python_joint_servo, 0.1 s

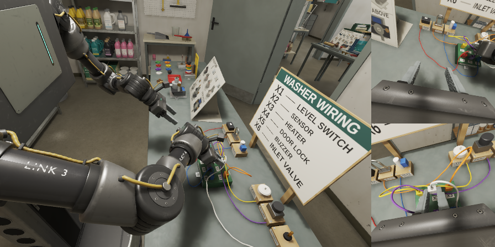R joints 57 5 -84 71 -30 -64 -70, 657 4 87, 71 0 -71, 2 -100 1, 19. L joints 13 32 -40 132 -12 -87 -119, 480 203 167, 71 0 -70, -1 -100 -1, 63. Torso joints 864. Base. Camera 410 -427 638, 15 77 -62, 99 -13 8
right.servo_j([0.997, 0.082, -1.472, 1.236, -0.518, -1.118, -1.216])
right.gripper.move(0.019)
left.servo_j([0.232, 0.565, -0.694, 2.298, -0.210, -1.526, -2.076])
left.gripper.move(0.063)
torso.move(0.864)
base.move(0.000, 0.000, 0.000)

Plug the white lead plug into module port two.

right.servo_j([1.002, 0.079, -1.469, 1.221, -0.519, -1.107, -1.221])
right.gripper.move(0.000)
